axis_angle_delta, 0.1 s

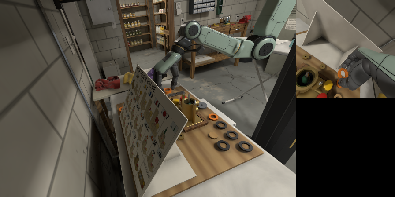R 565 193 157, 1 0 -100, 87 49 1, 35, tips 20 27 149, 30 81 150, 8 80 150, -14 52 68. Base. Camera 499 752 476, 24 -80 -55, -97 -20 -13

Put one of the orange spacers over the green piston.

position: -4.3 2.4 2.1; rotation: 0.10 0.96 0.27 0.6; gripper: 2.0; thumb: 0.1 1.1 -0.2; index: -0.1 -0.5 -0.1; middle: 0.0 -0.6 -0.2; ring: 0.0 0.0 0.0
base: 0.0 0.0 0.0
